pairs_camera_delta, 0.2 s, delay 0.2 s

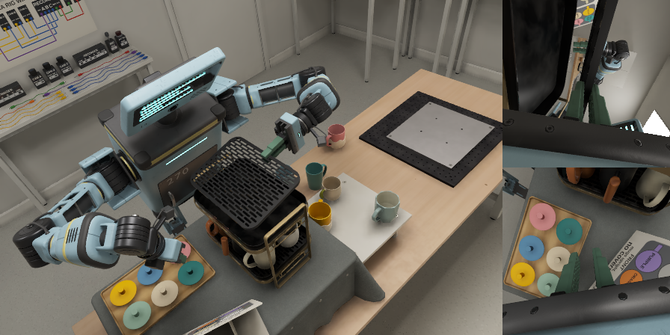R -192 235 972, 29 43 85, 94 5 -34, 20. L 43 -31 1030, -70 67 -26, -29 -59 -75, 9. Base. Camera 1237, -16 -70 -69

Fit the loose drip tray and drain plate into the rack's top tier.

R: position x=+0 y=+0 z=+0 rotation rx=-0.1 ry=+0.0 rz=+0.0 | L: position x=+2 y=+5 z=+3 rotation rx=+0.0 ry=+0.5 rz=-0.5 grip=-8
